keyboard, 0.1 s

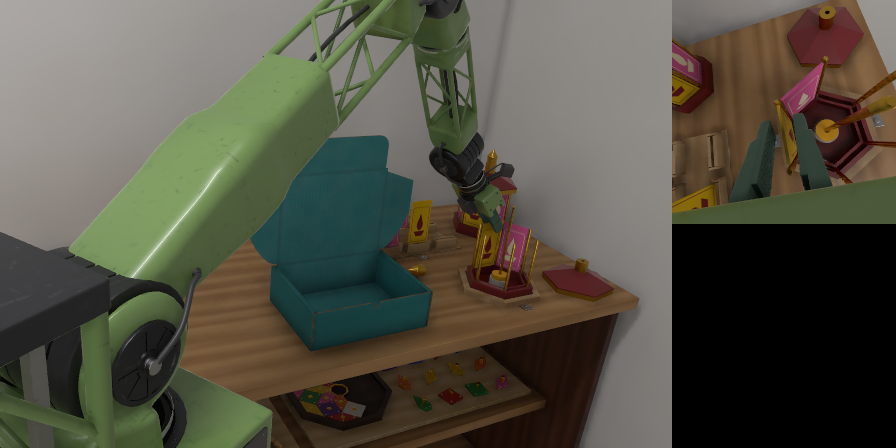R 416 557 1376, 55 79 29, 47 0 -89, 22. Base. Camera 681, 4 39 92, 100 -9 0

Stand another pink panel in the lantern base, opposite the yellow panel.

> a3 r18 w3
